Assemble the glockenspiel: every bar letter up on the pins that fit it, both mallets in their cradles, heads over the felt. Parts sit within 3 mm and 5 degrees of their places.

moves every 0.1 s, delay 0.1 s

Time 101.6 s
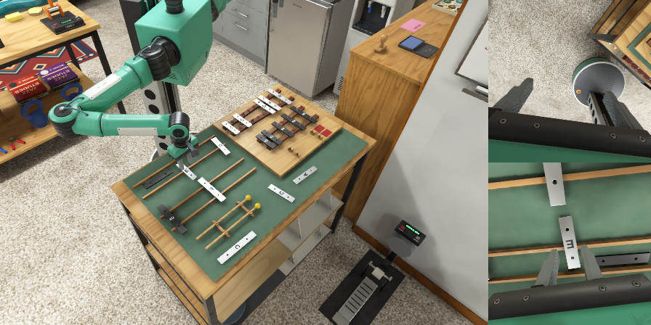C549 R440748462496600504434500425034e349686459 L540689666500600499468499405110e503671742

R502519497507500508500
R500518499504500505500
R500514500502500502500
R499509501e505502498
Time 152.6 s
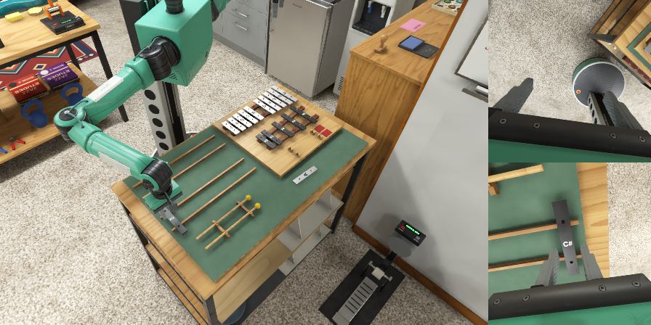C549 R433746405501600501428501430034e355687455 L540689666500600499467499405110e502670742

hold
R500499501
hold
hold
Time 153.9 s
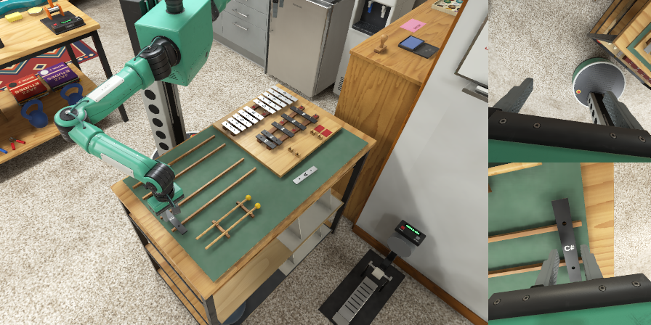C549 R433753407500600500428500430034e355687455 L540689666500600499467499405110e502670742

R499511501
R499505501500500499500
hold
hold
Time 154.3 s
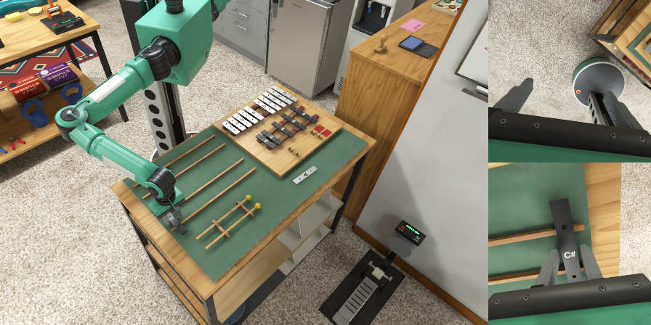C549 R433758407500600500428500430034e356686455 L540689666500600499467499405110e502670742

hold
R500498500500500500481
hold
R500499501
hold
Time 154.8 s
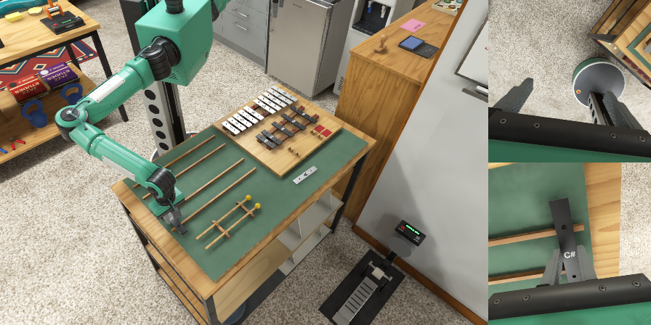C549 R433758407500600500428500430023e356686455 L540689666500600499467499405110e502670742

R499497501
R499489501e499505501
R501477503
R511465512
R521460522
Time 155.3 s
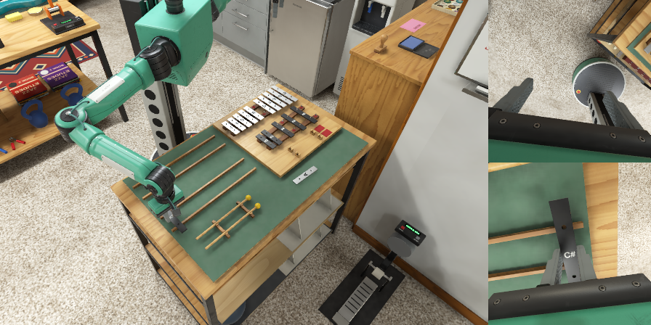C549 R433753407500600500428500430023e355688455 L540689666500600500467499405110e502670742

R534471535
R543487544
R547497548
R547499548
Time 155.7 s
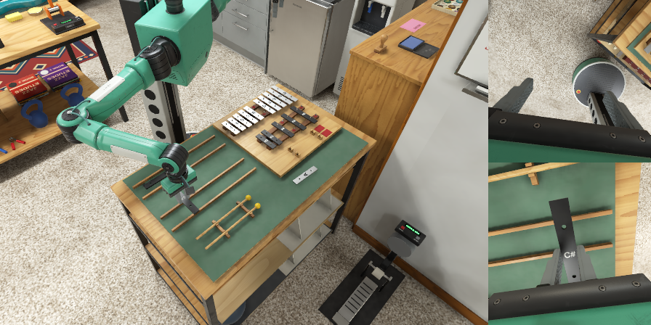C549 R446742421500600500428500430023e360686452 L540689666500600499468499405110e502670742

R547499549
R547499549
R547500549
R547500550
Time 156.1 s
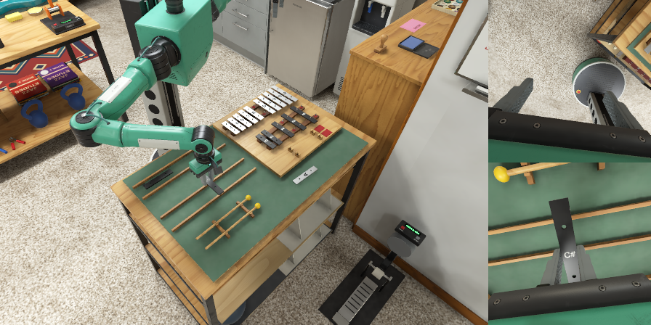C549 R466742441500600500428499430023e375683446 L540689666500600500467499405110e502670742

R546499549e554492488 Le500500500
R547499549501500499500e559489491
R547498549
R546500549
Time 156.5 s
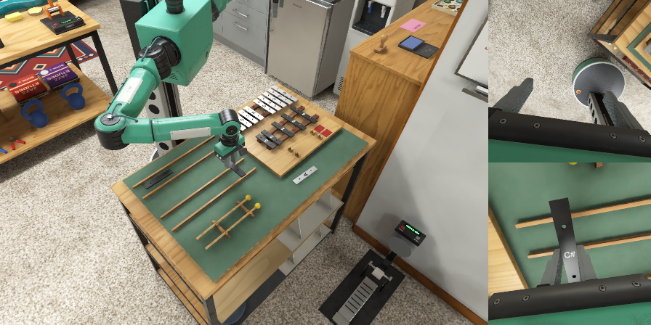C549 R486742461500600500428500430023e397679440 L540689666500600499467499405110e502670742

R546500549
R546499549
R547499549e567492512
R547499549
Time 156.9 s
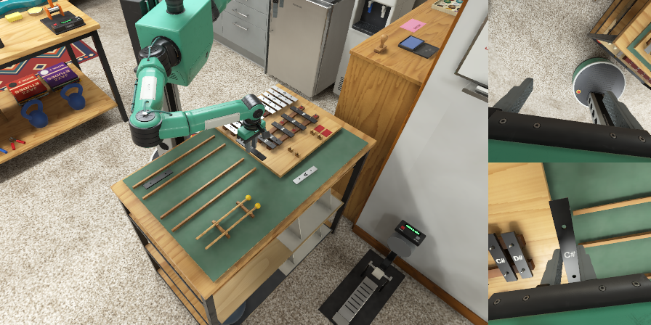C549 R506742481499600500428500430023e425677441 L540689666500600499467499405110e502670742

R546499548
R546499549501500500500
R545499548
R546499547e556498533
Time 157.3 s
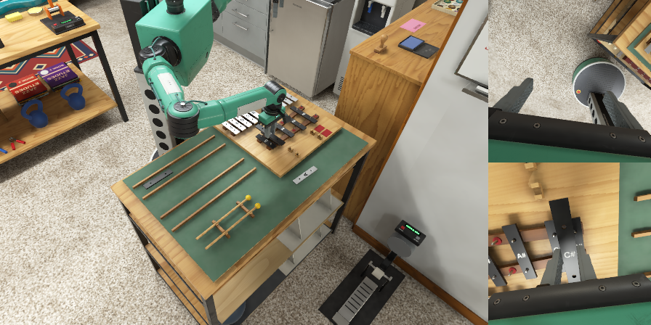C549 R527742502499600500428499430023e452675450 L540689666500600499467499405110e502670742

R545499547e555498538
R546499548e553501542
R546500548e548504544
R545502547e547506549
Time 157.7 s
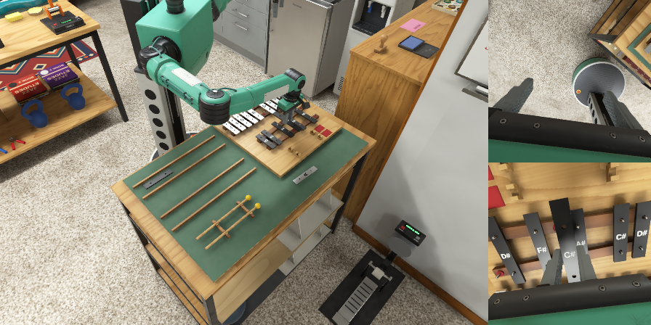C549 R547742522498600501428499430023e476675466 L540689666500600499467499405110e502670742

R545503546e542507551 Le502501499
R542505543e537507552
R533507534
R523505522
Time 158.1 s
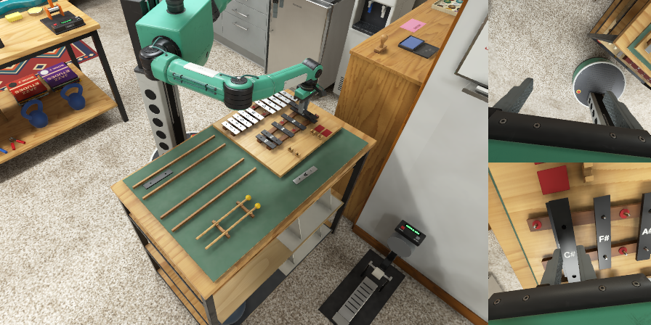C549 R566744542498600501428499431023e494677487 L540690667499600499467499405110e502671742

R511503510
hold
hold
hold
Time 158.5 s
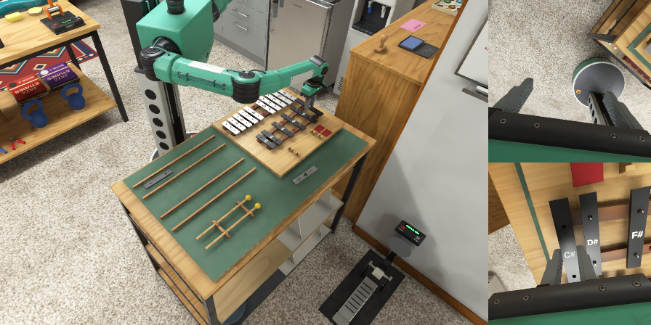C549 R573745549499600501428500430023e498679495 L540689666500600499467499405110e502671742

hold
hold
R499498499
R499498498
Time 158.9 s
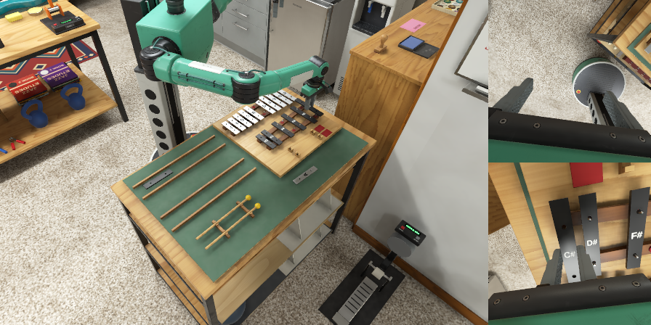C549 R573745549499600501428500430023e498679495 L540689666499600499467499405110e502671742

hold
R498499498
hold
hold
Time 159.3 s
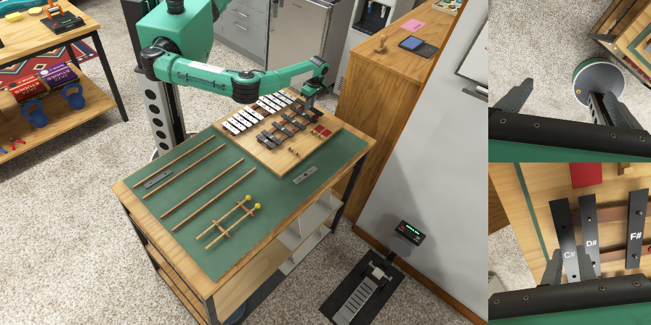C549 R573745548499600501428500430023e498679495 L540689666499600499467499405110e502671742

R499502499
R499506498
R499509499
R499511499
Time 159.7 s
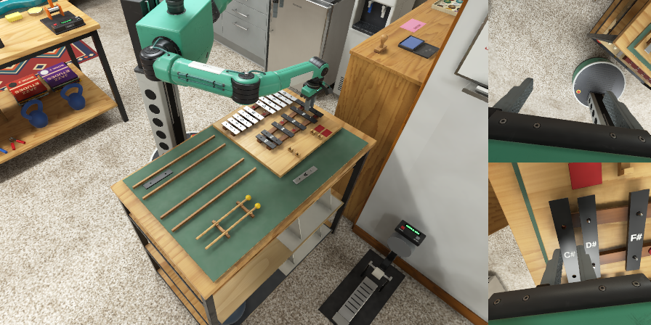C549 R573747548499600501428500430023e498680495 L540689666500600499467499405110e502671742

R498510499
R498508499
hold
hold
